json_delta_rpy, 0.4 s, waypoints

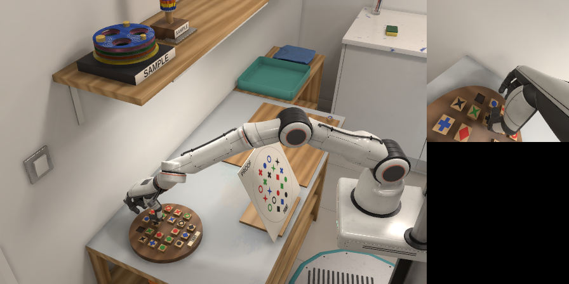R 877 159 802, 1 1 -100, 96 -29 1, 28, tips 23 32 155, 23 100 156, 9 62 102, -14 58 90, -30 55 82. Base. Camera 368 1173 1971, 18 -78 -60, -98 -22 -2

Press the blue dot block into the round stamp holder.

{"arm": {"position": {"x": 22.8, "y": -6.4, "z": -5.3}, "rotation": {"roll": -0.5, "pitch": -0.1, "yaw": 1.0}, "thumb": {"thumb_x": 0.0, "thumb_y": 1.1, "thumb_z": -0.5}, "index": {"index_x": -0.3, "index_y": 0.7, "index_z": -0.1}, "middle": {"middle_x": -0.5, "middle_y": 0.2, "middle_z": 2.0}, "ring": {"ring_x": 0.0, "ring_y": -0.5, "ring_z": 3.6}, "little": {"little_x": 0.9, "little_y": 0.1, "little_z": 2.4}}, "base": {"forward": 0.0, "left": 0.1, "turn_left": 0.0}}
